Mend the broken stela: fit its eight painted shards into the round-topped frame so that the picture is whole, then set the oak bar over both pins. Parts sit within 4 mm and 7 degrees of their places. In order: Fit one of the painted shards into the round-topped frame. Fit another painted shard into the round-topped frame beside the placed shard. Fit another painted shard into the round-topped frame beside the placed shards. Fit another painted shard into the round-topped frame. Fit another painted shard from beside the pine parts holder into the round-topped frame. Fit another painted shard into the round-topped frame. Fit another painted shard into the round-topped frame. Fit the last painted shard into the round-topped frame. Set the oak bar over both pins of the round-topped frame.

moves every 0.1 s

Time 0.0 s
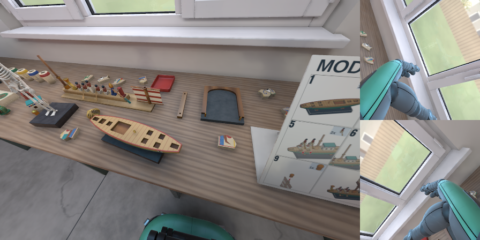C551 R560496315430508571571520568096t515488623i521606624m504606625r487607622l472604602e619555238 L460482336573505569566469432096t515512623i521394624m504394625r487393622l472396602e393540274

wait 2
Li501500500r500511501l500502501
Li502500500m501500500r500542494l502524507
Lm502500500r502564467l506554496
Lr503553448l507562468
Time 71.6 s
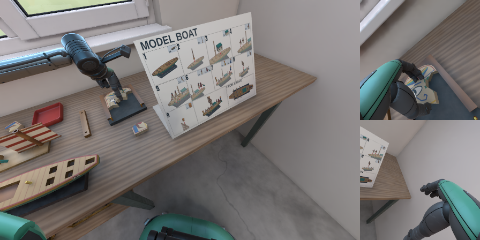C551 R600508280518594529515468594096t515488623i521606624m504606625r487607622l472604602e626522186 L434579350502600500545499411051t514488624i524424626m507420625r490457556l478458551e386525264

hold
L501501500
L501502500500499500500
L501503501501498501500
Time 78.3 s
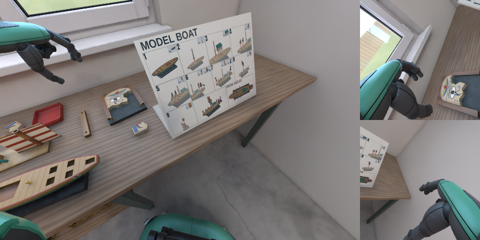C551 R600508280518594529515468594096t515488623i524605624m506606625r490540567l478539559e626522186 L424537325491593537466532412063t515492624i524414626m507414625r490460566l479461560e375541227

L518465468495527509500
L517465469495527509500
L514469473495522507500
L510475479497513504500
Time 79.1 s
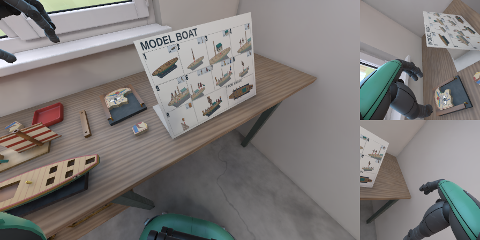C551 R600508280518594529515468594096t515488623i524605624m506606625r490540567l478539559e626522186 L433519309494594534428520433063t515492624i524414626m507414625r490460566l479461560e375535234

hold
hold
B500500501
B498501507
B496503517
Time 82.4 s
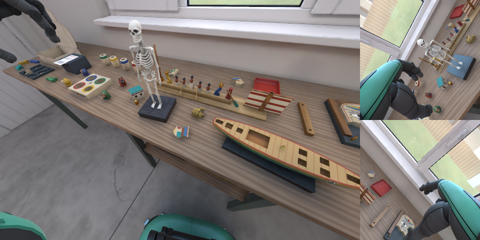C551 R600508280518594529515468594096t515488623i524605624m506606625r490540567l478539559e626522186 L433519309493594534429519433063t515492624i524414626m507414625r490460566l479461560e375535234

B536551549
B534547546
B530541541
B525534534
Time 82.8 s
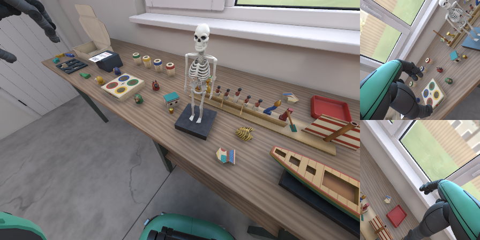C551 R600508280518594529515468594096t515488623i524605624m506606625r490540567l478539559e627521186 L433519309494594534429519433063t515492624i524414626m507414625r490460566l479461560e375534234

B518525525
B512516516
hold
hold
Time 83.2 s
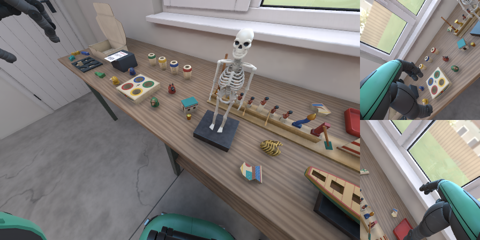C551 R600508280518594529515468594096t515488623i524605624m506606625r490540567l478539559e627522186 L433519309494594534429520433063t515492624i524414626m507414625r490460566l479461560e376535234

hold
hold
hold
hold
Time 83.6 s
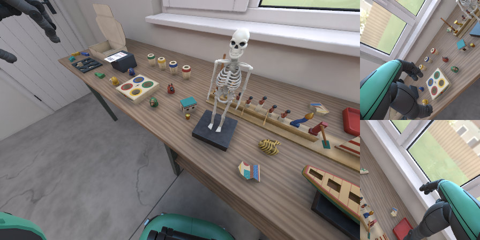C551 R600508280518594529515468594096t515488623i524605624m506606625r490540567l478539559e626522186 L433519309494594534429519433063t515492624i524414626m507414625r490460566l479461560e375535234

hold
hold
R500507511500497500500t500503501i500494501m500497500
R499514525500494499500t500508501i500492501m500492500
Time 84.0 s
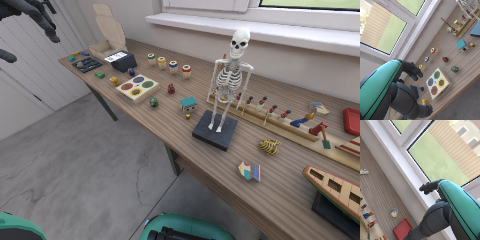C551 R600509281517594529514468594096t515488623i524604625m506606625r490540567l478539559e626522187 L433519309494594534429519433063t515492624i524414626m507414625r490460566l479461560e375535235

R498521537500488497500t500512501i500493501m500488500
R498525544501482495500t500506501i500495500m500490500
R497527547501479494500t500505500i500495500m500495500
R495527547501479494500t500505500i500497500r500500499
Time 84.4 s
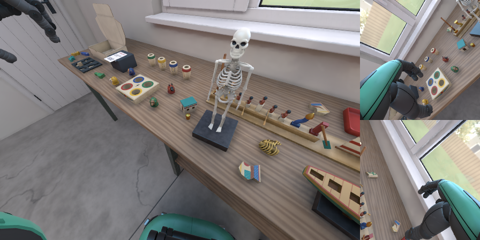C551 R599518296516593532493468595083t515498625i524596626m506594625r490540567l478539559e629527197 L433519309494594534429519433063t515492624i524414626m507414625r490460566l479461560e375535234

R494528547501479493500t500518501i499493501m500494500r500500497l501501498
R492528547501479493500t500501500i500499500m500499500r500501500l501500500
R490528546501479493500r500500501
R488528545501479493500r500500501
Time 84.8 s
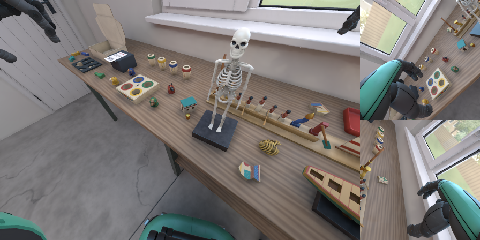C551 R596530316513592537461470587069t515507625i523591626m506591625r490540565l479539559e629539216 L433519309494594534429519433063t515492624i524414626m507414625r490460566l479461560e375535234

R486528544501479493500t500496499
R483528543501479492500i500501500
R480528541501480492500
R478528540501481493500
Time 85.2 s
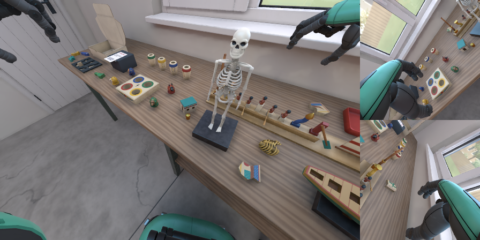C551 R588544338510590541430477568077t515501624i524593626m506593625r490540566l479539559e622548235 L433519309494594534429519433063t515492624i524414626m507414625r490460566l479461560e375535234

R477527539502488497500e481510532
R475527538503495501500e482510526
R473527536503499502500
R470528535502500502500
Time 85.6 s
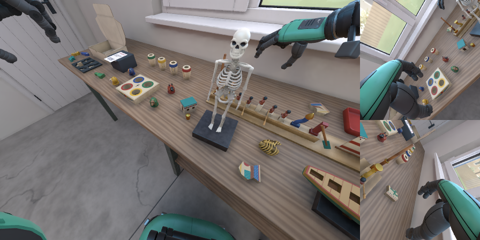C551 R577557354506589545422476558078t515501624i524593626m506593625r490540566l479539559e614553248 L433519309493594534429519433063t515492624i524414626m507414625r490460566l479461560e375535235

R469528535495501499500
R469529535488502497500
R471532533483503494500
R475536527482503493500
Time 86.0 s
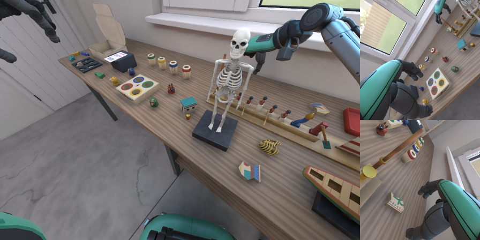C551 R564571369510595530422489562078t515501624i524593626m506593625r490540566l479539559e598551264 L433519309493594534429519433063t515492624i524414626m507414625r490460566l479461560e375535234

R484533517488502495500
R493526507495502498500
R500515501
hold
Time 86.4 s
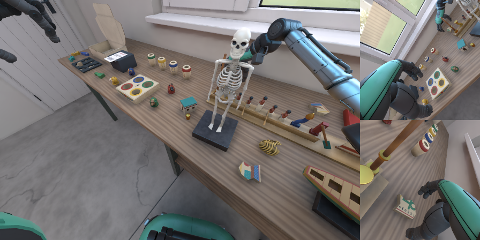C551 R559582373515597519423500564078t515501624i524593626m506593625r490540566l479539559e588550270 L433519309494594534429519433063t515492624i524414626m507414625r490460566l479461560e375535234

R501499500500500500500
hold
hold
hold
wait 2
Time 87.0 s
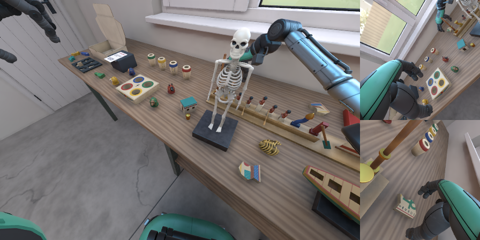C551 R559582373515597519423500564078t515501624i524593626m506593625r490540566l479539559e588550270 L433519309494594534429519433063t515492624i524414626m507414625r490460566l479461560e375535234

R500498500
hold
R500499500
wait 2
R499501500
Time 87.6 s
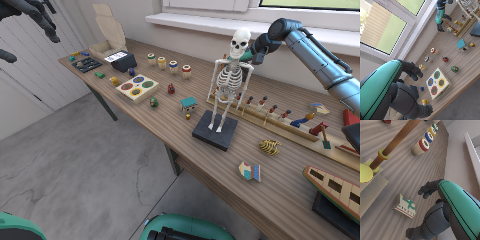C551 R559582373515597519423500564078t515501624i524593626m506593625r490540566l479539559e588550270 L433519309494594534429519433063t515492624i524414626m507414625r490460566l479461560e375535234

R498502500
R497504500
R497504500
R496504500
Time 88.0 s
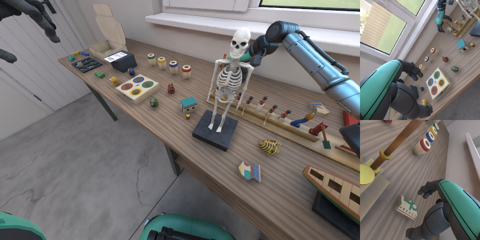C551 R559584373515597519424500564078t515501624i524593626m506593625r490540566l479539559e588550271 L433519309494594534429519433063t515492624i524414626m507414625r490460566l479461560e375535234

R496504500500499500500
R496504499
R497504499
R498504500
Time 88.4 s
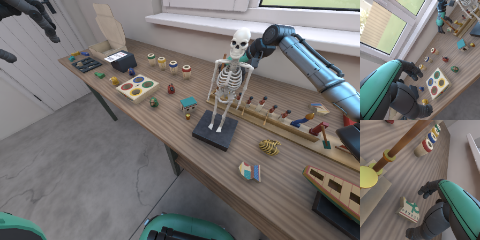C551 R557585373515597519423500564078t515501624i524593626m506593625r490540566l479539559e587551271 L433519309494594534429519433063t515492624i524414626m507414625r490460566l479461560e375535234

R499504500
R500505500
R500505500
R500505500
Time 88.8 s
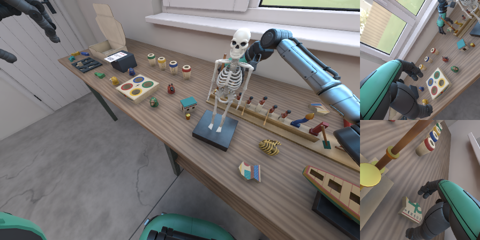C551 R557588373515597519423500564078t515501624i524593626m506593625r490540566l479539559e587552270 L433519309494594534429519433063t515492624i524414626m507414625r490460566l479461560e375535234

R500505500
R500505500
R500505500
R500504499
